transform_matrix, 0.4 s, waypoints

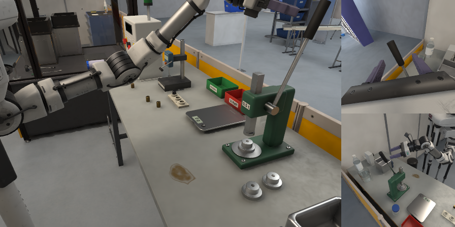R 673 -648 466, 3 -96 -28, -100 -4 4, 74. Camera -83 -639 539, 80 36 -48, 41 -91 -2
matrix: 0.051 -0.998 0.029 0.673 -0.277 -0.042 -0.960 -0.648 0.959 0.041 -0.279 0.466; gripper: 0.074

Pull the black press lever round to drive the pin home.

matrix: 0.052 -0.998 0.026 0.673 -0.279 -0.040 -0.959 -0.622 0.959 0.042 -0.281 0.474
